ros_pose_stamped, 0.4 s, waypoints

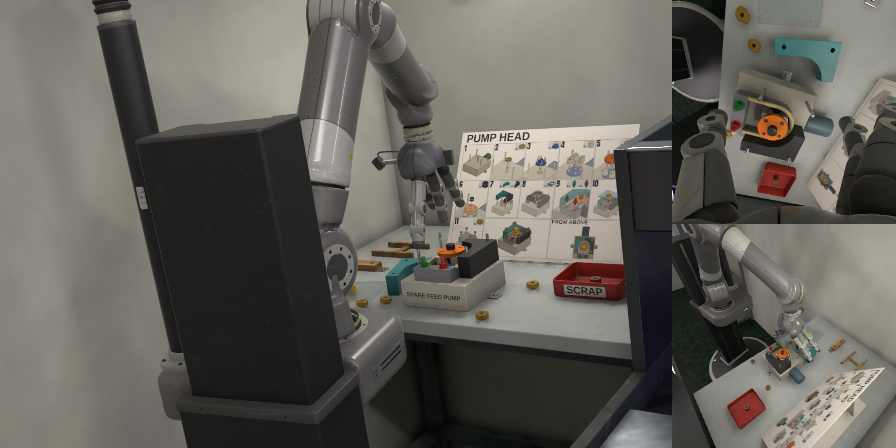R 586 23 145, 0 0 -100, 100 9 0, 152, tips 0 -91 177, 30 124 158, 0 89 178, -30 125 157. Camera -987 -661 597, 84 48 -24, 46 -87 -16
pose: {position: {x: 0.5855, y: 0.0233, z: 0.1448}, orientation: {x: -0.676, y: -0.737, z: -0.001, w: 0.001}}
gripper: {position: 0.1523}
thumb: {thumb_x: 0.0000, thumb_y: -0.0908, thumb_z: 0.1768}
index: {index_x: 0.0303, index_y: 0.1238, index_z: 0.1578}
middle: {middle_x: 0.0000, middle_y: 0.0889, middle_z: 0.1782}
ring: {ring_x: -0.0303, ring_y: 0.1246, ring_z: 0.1570}

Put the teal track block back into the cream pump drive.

pose: {position: {x: 0.6076, y: 0.0924, z: 0.1286}, orientation: {x: -0.679, y: -0.734, z: -0.001, w: -0.001}}
gripper: {position: 0.1325}
thumb: {thumb_x: 0.0000, thumb_y: -0.0800, thumb_z: 0.1764}
index: {index_x: 0.0303, index_y: 0.1255, index_z: 0.1568}
middle: {middle_x: 0.0000, middle_y: 0.0771, middle_z: 0.1777}
ring: {ring_x: -0.0303, ring_y: 0.1245, ring_z: 0.1571}
